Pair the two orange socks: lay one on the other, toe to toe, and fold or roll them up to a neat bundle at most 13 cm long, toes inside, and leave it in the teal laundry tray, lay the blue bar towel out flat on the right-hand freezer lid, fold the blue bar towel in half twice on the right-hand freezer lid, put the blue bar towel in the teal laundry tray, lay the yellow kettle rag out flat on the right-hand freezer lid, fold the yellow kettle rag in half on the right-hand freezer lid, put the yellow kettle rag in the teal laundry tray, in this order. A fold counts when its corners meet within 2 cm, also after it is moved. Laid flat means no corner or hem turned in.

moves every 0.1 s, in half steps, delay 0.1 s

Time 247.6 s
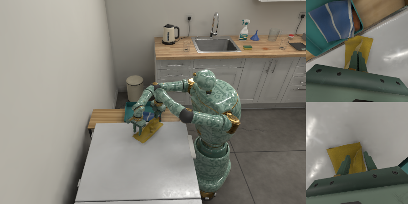C538 R464793529491599489424500565035e498741601 L500779557486599499575510435002e546720496

R495494507
R493492506500500500488
R494492504
R497490503500500500494
R499492502500500500494
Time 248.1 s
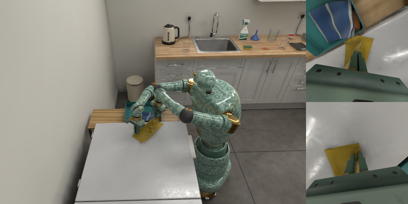C538 R463792530491599489424501564003e498740602 L500779557486599499575510435002e546720496

R502494501500500500495
R502498501
R503496499
R505486491
R511472481
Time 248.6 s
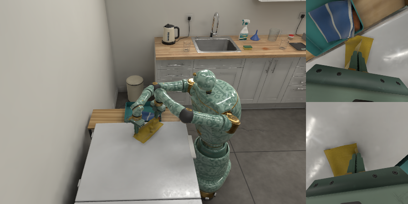C538 R463790530491599489424501564002e498740601 L500779557486599499575510435002e546720496

R513466475
R512468479
R509480488
hold
hold
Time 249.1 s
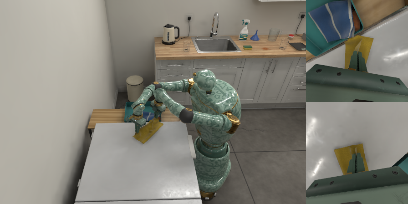C538 R465784526491599489424501564002e500736597 L500779557486599499575510435002e546720496

hold
hold
R503496497 L503498499
R518480485500502504500 L513492494
R536462473504502508500 L524484487
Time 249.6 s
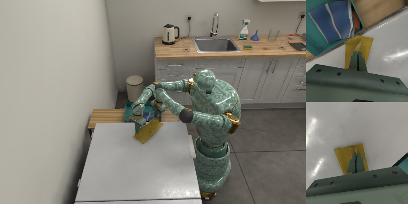C538 R465783525491599489424501565002e500735597 L500779557486599499575510435002e546720495

R547454466503500510500 L530480481
R545456463503500510500 L531480479499500502500
R545462465505502510500 L534482478501500503500
R545470465507504511500 L538482473503500503500
R545480463509502512500 L542484466506502507500
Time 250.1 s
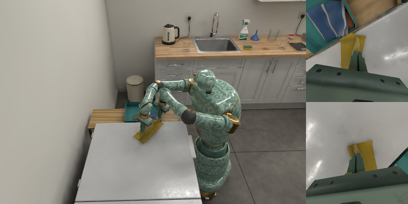C538 R476773516482598493425491566002e504727589 L508774552484599500575512435002e550716485

R545488463510502512500 L545490465507502509500
R542500466510502512500 L542502466507502509500
R541510468509502512500 L540512468507500509500
R539520470509504512500 L537518469507500509500
R533520474507502509500 L533520474506502507500
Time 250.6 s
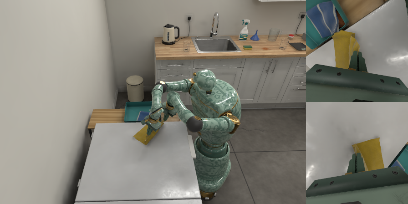C538 R488772506472596501428478566002e511724576 L518774543475597507573523435002e556717469

R505510498497498497500e492516504 L505512498499500497500
R471500526487496484500e464522546 L471500526491498488500
R453500542482496479500 L454500543487498484500
R453504540482496479500 L455504541488498487500
R457510535484496479500 L457510535491498490500
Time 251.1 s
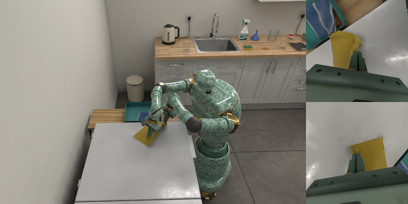C538 R484775510480598494426489566002e505729585 L515776546482598502574515435002e551717480

R459516536483496481500 L460516534493500491500
R462524535485496482500 L460524534496500494500
R466528530487496484500 L465528532497500497500
R470528523489498490500 L471530526
R475526521493498491500 L475528521
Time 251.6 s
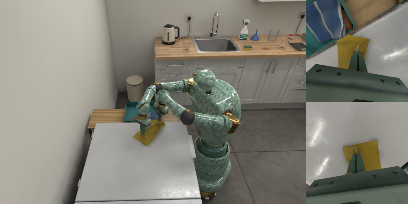C538 R474781518496598481423510563002e499738597 L504782555488599496575506435002e546721495

R484518513496498494500 L484518513
R493508506 L493508506
R499502502 L499502502
hold
hold
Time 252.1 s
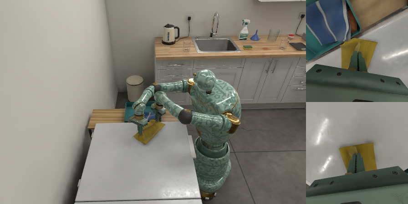C538 R470784521499597478423514562002e499740599 L501786557488599497575507435002e545723497

hold
hold
R493508508499500497500 L490506509
R484520515497500497500 L476516519
R478526520497500497500 L471520526
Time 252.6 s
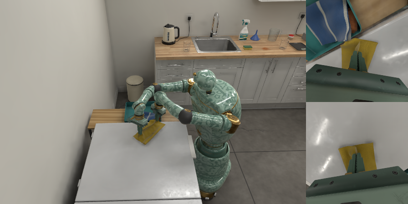C538 R469786522500597477423515562002e499742600 L500787559488599497575507435002e544725500

R479524518497500497500 L471518526
R482524515 L475518523
R484522515500498500510 L478518520500500500510
R487514512503500503509 L484510515501500503508
R490502509504502506518 L490500511504500506507
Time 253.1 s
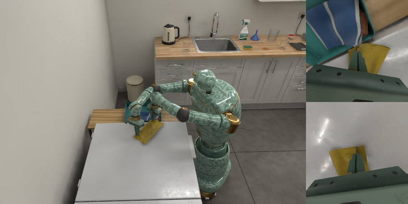C538 R464793526502597476423517561011e498745603 L493792565489599496576506435012e543729510

R491496507505502508500 L493496508506500507500
R488498509505502508500 L493496508504500506500
R491500507504502506500 L493498506
Re500484500
R500498500502500501504 L500498500501500503503
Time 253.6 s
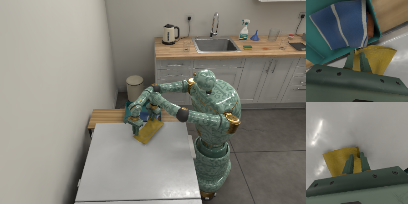C538 R461793528496598480423510563020e498743603 L491792567485599499575511435019e543730509

R490498503503500503500 L497498508503500503500
R480498508506500507500 L491498514504500506500
R471498510507502509500 L489498519505502508500
R469496510507502509500 L489494517505502508500
R474480507505502508500e505476487 L493480512507502509500
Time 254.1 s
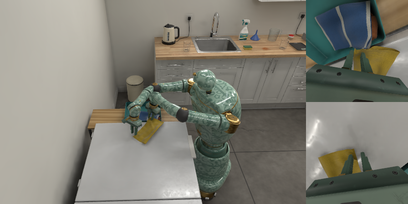C538 R456793530492598485423503564024e499741600 L489792570480598503574517435022e543731510

R483462505505502508500e507460488 L496464505509502510500
R489444502507502509500e511454487 L499450497510502512500
R493444502507502509500e510458484 L500450496509500512500
R496460500 L501466496506500507500
R500480500 L500482500503500503500
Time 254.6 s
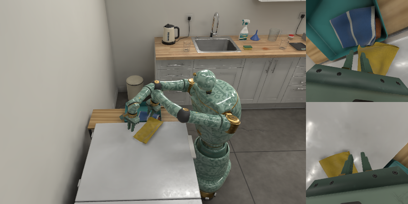C538 R452782531484598491424494565024e501731596 L487782570471595511571529436022e544726503

L500494500
hold
R500498500
hold
hold
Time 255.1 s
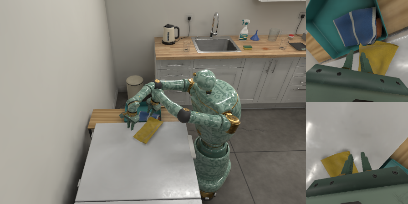C538 R452780531484598491425494565024e501730596 L487781570470595512571530436022e544726503

hold
hold
L522508468497500484488
L542518437494500470478
L545526429491498467500
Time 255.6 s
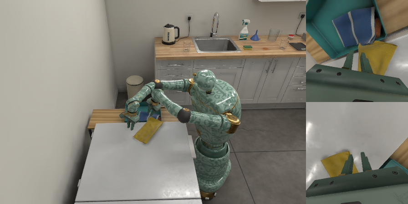C538 R452780531484598491425494565024e501730596 L490782566477597510573524436001e544725499

L541532440490498469500
L532540460488500474500
L522548474488500481500e495526502
L513544488
L509538493497500497500
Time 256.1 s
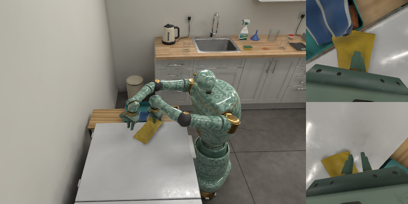C538 R452780531484598491425494565024e501730596 L498792554499600501576501435000e543730496

L512522490498500499500
L521508484
L524498481
L523494483
L514476490502500501500
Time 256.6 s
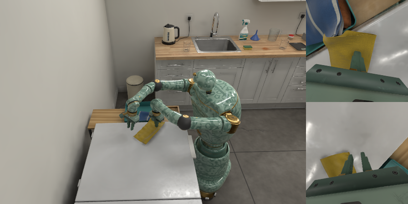C538 R452780531484598491425494565024e501730596 L502796550500600500576500435000e544730490

L506452500503500503500
L502440511506500507500
L497438520509500512500
L495440526512500515500
L493446530512500515500
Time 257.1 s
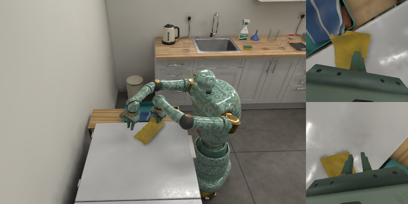C538 R452780531484598491425494565024e501730596 L503783552493600505576509436000e546723488

L496462522509500510500
L500482513504500506500
L500494504
hold
hold
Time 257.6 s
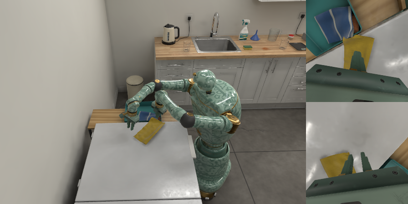C538 R452780531484598491425494565024e501730596 L502777556487599511575517437000e547722488

hold
hold
hold
R504490546498528495494 L515500471488516485500
R507482590495558490488 L526498446475528474500
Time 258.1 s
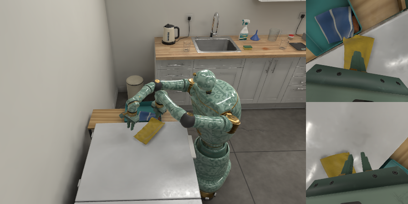C538 R452780531484598491426494567022e500730600 L502777555488599510575515435000e547721488

R508480612496570488500 L519496460482522480500
R511482610496570488496 L509498486493508491500
R516484608496570488500
R526486610499572487494
R537490607500570487500
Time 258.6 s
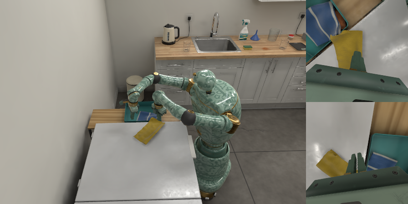C538 R455776560490599494479504598000e500727627 L505777548501600500567500426000e548718489

R548496603500570487500
R558500598500572489500
R564502594502572490500
R564504587503568491500
R560504575503560491500
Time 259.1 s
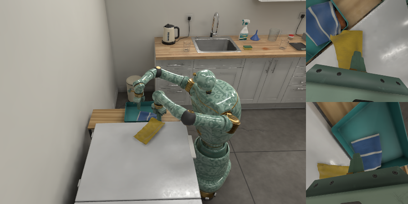C538 R469776585496600498542504591000e507730651 L505777548501600500567500426000e548718489

R541504551503542492500
R521502525503520497500
R509500510503508497500
hold
R502498501
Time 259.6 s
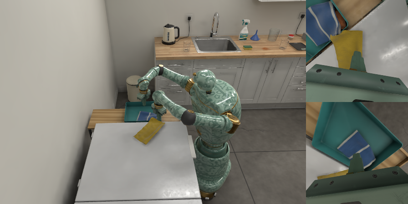C538 R476777595500600500564500576000e510732658 L505777548501600500567500426000e548718489

hold
B500499500
B498493501
B495483503
B491472505
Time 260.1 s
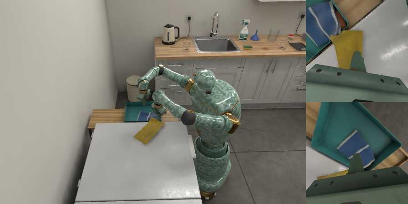C538 R476777596500600501564499577000e509732660 L505777549501600500567500426000e548718492

B489465505
B488462506
B489465506
B491472505
B495483502
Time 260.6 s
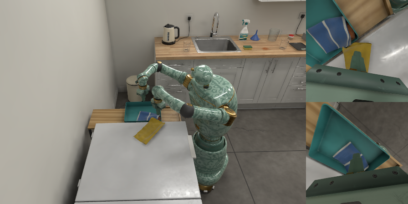C538 R474777612500600500563500578000e506732677 L504777567501600500569499427000e548718510

hold
hold
hold
hold
hold
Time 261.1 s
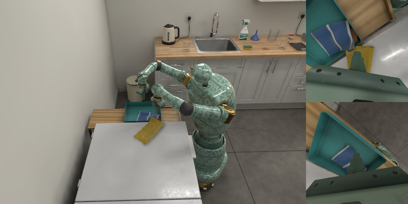C538 R474777614500600500562500578000e506732678 L504777569501600500569500427000e548718511

hold
R520510522491532497500 L490512516508500501500
R537520545481564495500 L479526535516500502500
R543528558477576494500 L473534543516500502500
R541528551478574490500 L475536540515500501500
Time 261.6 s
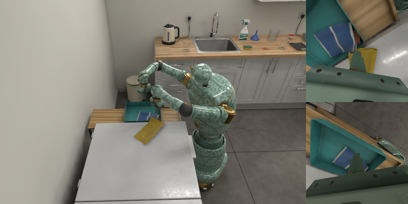C538 R478780621501600491583504556000e514738691 L501780573500600507569505428000e546724513

R539532540481568489500 L478546530510500502500
R534536529483562487500 L480556525506500502500
R525536520487546489500 L485554518
R516532508492528493500 L492548510
R509526499497512497500 L497542503
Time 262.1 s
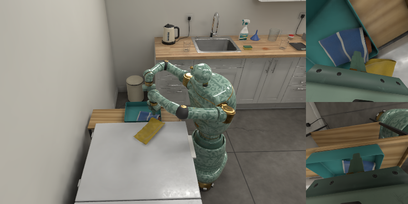C538 R487789629501597475600501506000e527745703 L496793581500599513569510428000e542734518

R504524495 L499538502
R503524492500500500500 L501536503
R501522492 L502532501
R501512496 L502520501
R501504498
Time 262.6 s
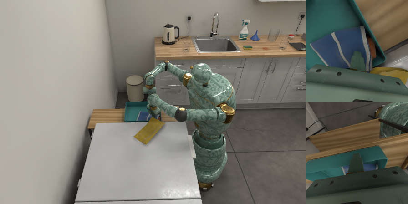C538 R487795628501597474600500502000e526746702 L496803581500599513569510428000e542739518

hold
hold
hold
hold
L501500498
